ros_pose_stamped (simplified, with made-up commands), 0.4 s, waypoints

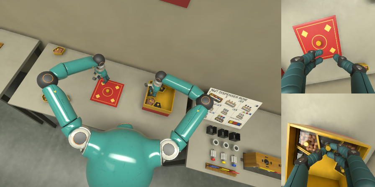R 481 -153 120, -1 2 -100, 98 20 0, 2, tips 0 -12 145, 12 12 147, -12 3 144. L 502 229 153, 1 0 -100, 40 92 0, 26, tips 0 22 146, 12 -21 146, -12 -21 147. Base. Camera -77 30 1208, 44 -8 -89, 11 -98 14
right_pose: {position: {x: 0.4808, y: -0.1530, z: 0.1203}, orientation: {x: -0.634, y: -0.773, z: -0.007, w: 0.010}}
right_gripper: {position: 0.0022}
right_thumb: {thumb_x: 0.0000, thumb_y: -0.0118, thumb_z: 0.1452}
right_index: {index_x: 0.0115, index_y: 0.0117, index_z: 0.1471}
right_middle: {middle_x: -0.0115, middle_y: 0.0033, middle_z: 0.1442}
left_pose: {position: {x: 0.5023, y: 0.2293, z: 0.1532}, orientation: {x: 0.205, y: 0.979, z: -0.001, w: 0.004}}
left_gripper: {position: 0.0258}
left_thumb: {thumb_x: 0.0000, thumb_y: 0.0218, thumb_z: 0.1456}
left_index: {index_x: 0.0115, index_y: -0.0212, index_z: 0.1464}
left_middle: {middle_x: -0.0115, middle_y: -0.0209, middle_z: 0.1465}
base: {forward: 0.0000, left: 0.0000, turn_left: 0.000}

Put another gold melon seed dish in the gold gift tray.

right_pose: {position: {x: 0.4806, y: -0.1523, z: 0.1080}, orientation: {x: -0.633, y: -0.774, z: -0.005, w: 0.009}}
right_gripper: {position: 0.0000}
right_thumb: {thumb_x: 0.0000, thumb_y: -0.0056, thumb_z: 0.1428}
right_index: {index_x: 0.0115, index_y: 0.0014, index_z: 0.1425}
right_middle: {middle_x: -0.0115, middle_y: 0.0023, middle_z: 0.1434}
left_pose: {position: {x: 0.5021, y: 0.2287, z: 0.1532}, orientation: {x: 0.205, y: 0.979, z: -0.001, w: 0.004}}
left_gripper: {position: 0.0257}
left_thumb: {thumb_x: 0.0000, thumb_y: 0.0227, thumb_z: 0.1457}
left_index: {index_x: 0.0115, index_y: -0.0213, index_z: 0.1464}
left_middle: {middle_x: -0.0115, middle_y: -0.0210, middle_z: 0.1464}
base: {forward: 0.0001, left: 0.0002, turn_left: 0.000}
